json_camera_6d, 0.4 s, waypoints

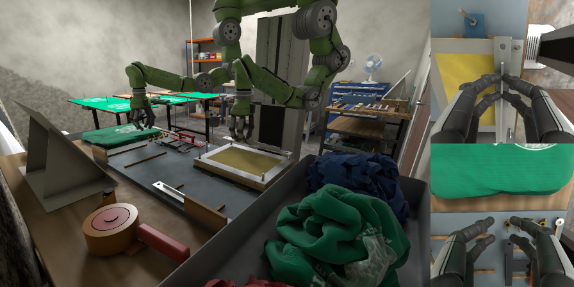R -348 -83 1020, 1 94 34, 65 -26 72, 25, tips 18 -21 147, 18 21 147, -18 21 147, -18 -21 147. L 101 -22 807, 0 94 34, 65 -25 71, 0, tips 18 6 146, 18 -7 146, -18 -7 146, -18 6 146. Base. Camera 356, -1 -94 -33
{"right": {"position": [-0.348, -0.083, 1.020], "rotation": [-0.763, -0.210, 0.611, 0.646, -0.263, 0.716], "gripper": 0.025, "thumb": [0.018, -0.021, 0.147], "index": [0.018, 0.021, 0.147], "middle": [-0.018, 0.021, 0.147], "ring": [-0.018, -0.021, 0.147]}, "left": {"position": [0.101, -0.022, 0.807], "rotation": [-0.758, -0.220, 0.615, 0.653, -0.254, 0.714], "gripper": 0.000, "thumb": [0.018, 0.006, 0.146], "index": [0.018, -0.007, 0.146], "middle": [-0.018, -0.007, 0.146], "ring": [-0.018, 0.006, 0.146]}, "base": [0.000, 0.000, 0.000]}

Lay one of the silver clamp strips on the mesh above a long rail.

{"right": {"position": [-0.348, -0.083, 1.020], "rotation": [-0.763, -0.210, 0.611, 0.646, -0.263, 0.716], "gripper": 0.025, "thumb": [0.018, -0.021, 0.147], "index": [0.018, 0.021, 0.147], "middle": [-0.018, 0.021, 0.147], "ring": [-0.018, -0.021, 0.147]}, "left": {"position": [0.103, -0.021, 0.809], "rotation": [-0.757, -0.217, 0.616, 0.653, -0.259, 0.712], "gripper": 0.000, "thumb": [0.018, -0.017, 0.132], "index": [0.018, 0.027, 0.123], "middle": [-0.018, 0.026, 0.123], "ring": [-0.018, -0.026, 0.125]}, "base": [0.000, 0.000, 0.000]}
